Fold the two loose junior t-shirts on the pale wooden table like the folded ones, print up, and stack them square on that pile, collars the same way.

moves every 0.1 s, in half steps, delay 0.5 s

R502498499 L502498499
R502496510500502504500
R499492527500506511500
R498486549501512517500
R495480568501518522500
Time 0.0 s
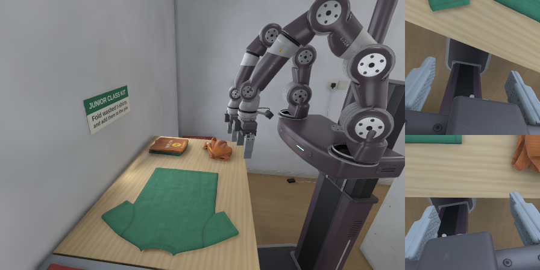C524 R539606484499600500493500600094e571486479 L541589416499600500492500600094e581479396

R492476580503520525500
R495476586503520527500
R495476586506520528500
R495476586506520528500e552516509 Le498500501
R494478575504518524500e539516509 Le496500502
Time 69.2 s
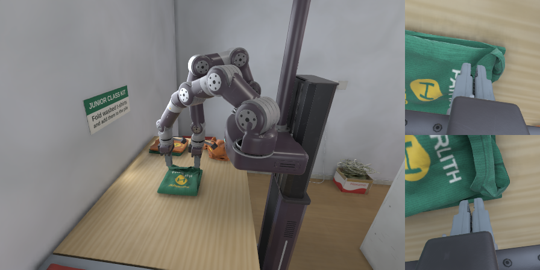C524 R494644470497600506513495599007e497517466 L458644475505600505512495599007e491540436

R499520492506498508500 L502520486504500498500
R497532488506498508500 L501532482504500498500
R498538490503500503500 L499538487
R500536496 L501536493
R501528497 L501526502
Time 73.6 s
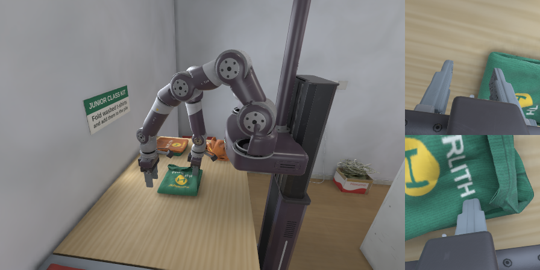C524 R491654466490599512513489599000e495528457 L446637428500600500512500599050e488528410

hold
hold
R501498502
hold
hold
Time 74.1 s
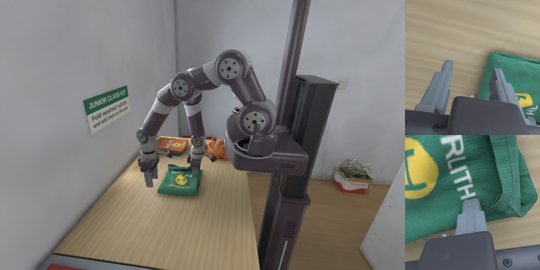C524 R491656466492599512513489599000e494530458 L446637428500600500512500599050e488528410

hold
R503500501
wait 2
R502500499
R502502499
hold
R503502501
hold
R502502504
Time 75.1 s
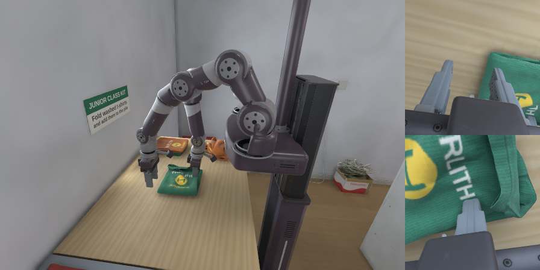C524 R491656466492599512513489599000e494530458 L446637428500600500512500599050e488528410

R501502508
R503500512500500500513
R504498514
R504498514500500500526
R502500514
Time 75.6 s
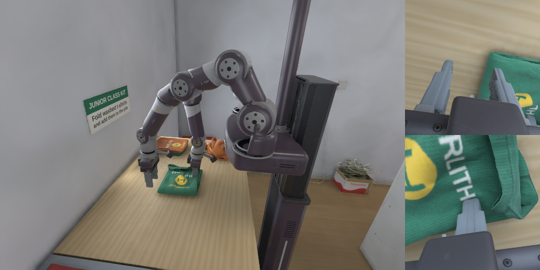C524 R491656466492599512513489599000e494530458 L446637428500600500512500599050e488528410

R503500516500500500513
R505500515
R504500514501500502513
R502500514
R503500516500500500512
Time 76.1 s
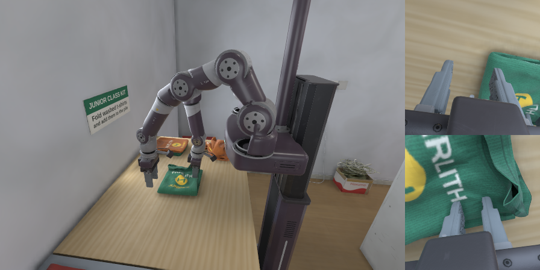C524 R492657469492599512513489599026e493531461 L446637428500600500512500599050e488528410

R505502515
R504500514500500500513
R504500514
R504500514500500500513
hold
